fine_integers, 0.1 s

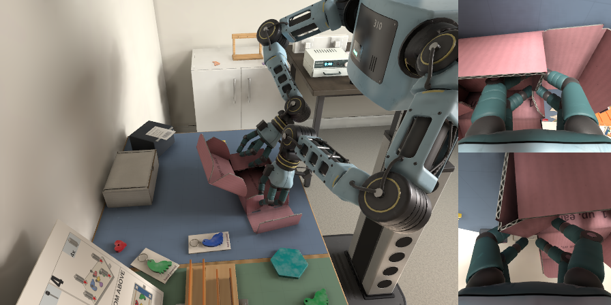R 416 -58 69, 75 17 -64, -15 99 9, 42, tips 19 -25 131, 19 33 129, -19 9 127, -19 -19 130. L 370 108 27, 33 3 -94, -11 99 0, 0, tips 18 6 129, 19 -7 128, -19 -7 127, -19 8 128. Base. Camera 508 770 690, -4 -81 -59, -100 7 -2
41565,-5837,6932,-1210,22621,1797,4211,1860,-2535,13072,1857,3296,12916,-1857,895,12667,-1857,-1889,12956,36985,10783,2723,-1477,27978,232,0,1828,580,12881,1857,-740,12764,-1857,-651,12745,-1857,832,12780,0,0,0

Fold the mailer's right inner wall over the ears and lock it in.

41605,-5816,6697,-1238,22583,1597,2683,1869,-1471,12788,1857,1525,12755,-1857,877,12676,-1857,-949,12635,37075,10805,2426,-1437,27913,230,0,1880,-588,12328,1857,803,12027,-1857,569,12078,-1857,-512,12112,-18,0,-1
